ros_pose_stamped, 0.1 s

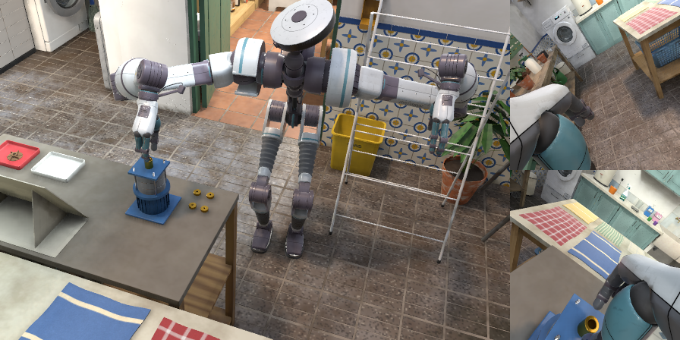R 698 -407 247, 0 0 -100, 100 -7 0, 24, tips 21 27 153, 22 89 155, 9 54 91. L 416 527 258, 0 0 -100, -100 0 0, 119, tips 21 14 152, 30 -130 154, 6 -130 154. Base. Camera 1956 128 1253, -77 -11 -63, -17 98 4
right_pose: {position: {x: 0.6979, y: -0.4074, z: 0.2470}, orientation: {x: 0.732, y: 0.681, z: 0.001, w: 0.002}}
right_gripper: {position: 0.0240}
right_thumb: {thumb_x: 0.0211, thumb_y: 0.0271, thumb_z: 0.1531}
right_index: {index_x: 0.0220, index_y: 0.0891, index_z: 0.1550}
right_middle: {middle_x: 0.0088, middle_y: 0.0540, middle_z: 0.0912}
left_pose: {position: {x: 0.4158, y: 0.5272, z: 0.2582}, orientation: {x: -0.707, y: 0.707, z: 0.000, w: 0.000}}
left_gripper: {position: 0.1190}
left_thumb: {thumb_x: 0.0214, thumb_y: 0.0135, thumb_z: 0.1519}
left_index: {index_x: 0.0299, index_y: -0.1296, index_z: 0.1536}
left_middle: {middle_x: 0.0058, middle_y: -0.1301, middle_z: 0.1545}
base: {forward: 0.0000, left: 0.0000, turn_left: 0.000}

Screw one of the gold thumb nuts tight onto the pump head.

right_pose: {position: {x: 0.6736, y: -0.3740, z: 0.2472}, orientation: {x: 0.733, y: 0.681, z: 0.000, w: 0.002}}
right_gripper: {position: 0.0238}
right_thumb: {thumb_x: 0.0212, thumb_y: 0.0273, thumb_z: 0.1532}
right_index: {index_x: 0.0220, index_y: 0.0890, index_z: 0.1550}
right_middle: {middle_x: 0.0088, middle_y: 0.0543, middle_z: 0.0922}
left_pose: {position: {x: 0.4158, y: 0.5273, z: 0.2583}, orientation: {x: -0.707, y: 0.707, z: 0.000, w: 0.000}}
base: {forward: 0.0002, left: 0.0000, turn_left: 0.000}
